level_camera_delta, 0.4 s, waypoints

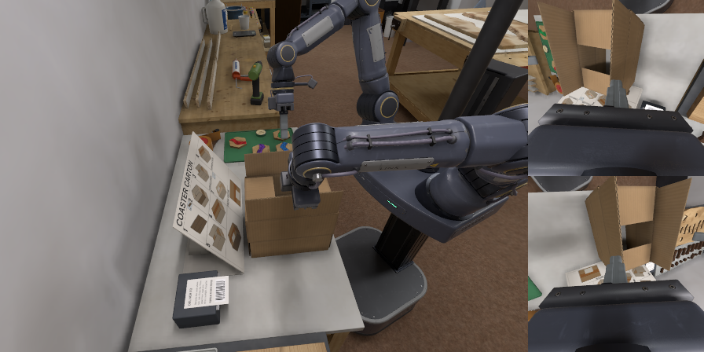R 50 451 677, 3 90 -44, 6 -44 -89, 0. L 66 451 424, -3 90 43, 7 43 -90, 0. Base. Camera 1591, -2 68 74, 100 3 0

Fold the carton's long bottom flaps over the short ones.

R499530494501498500500 L502530506501498500501 B500500500
